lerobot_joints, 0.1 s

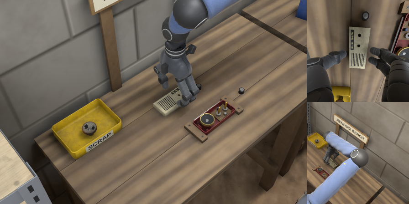R joints 129 11 -117 109 -60 30 5, 658 77 892, 0 0 -100, -100 -3 0, 63, tips 0 -44 171, 15 42 171, -15 42 172. Torso joints 460. Base. Camera 43 625 1820, 52 -39 -76, -63 -78 -3
{"j1.pos": 129.3, "j2.pos": 11.0, "j3.pos": -116.9, "j4.pos": 109.4, "j5.pos": -60.0, "j6.pos": 30.1, "j7.pos": 5.2, "grip.pos": 42, "thumb_x.pos": 0.0, "thumb_y.pos": -43.7, "thumb_z.pos": 170.6, "index_x.pos": 15.2, "index_y.pos": 42.2, "index_z.pos": 171.4, "middle_x.pos": -15.2, "middle_y.pos": 42.1, "middle_z.pos": 171.6, "t1.pos": 459.6, "forward.pos": 0.0, "left.pos": 0.0, "turn_left.pos": 0.0}

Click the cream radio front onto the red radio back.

{"j1.pos": 127.9, "j2.pos": 11.0, "j3.pos": -117.3, "j4.pos": 109.7, "j5.pos": -59.7, "j6.pos": 28.5, "j7.pos": 5.5, "grip.pos": 41, "thumb_x.pos": 0.0, "thumb_y.pos": -43.5, "thumb_z.pos": 170.6, "index_x.pos": 15.2, "index_y.pos": 41.8, "index_z.pos": 171.9, "middle_x.pos": -15.2, "middle_y.pos": 42.1, "middle_z.pos": 171.7, "t1.pos": 459.7, "forward.pos": 0.0, "left.pos": 0.1, "turn_left.pos": 0.0}
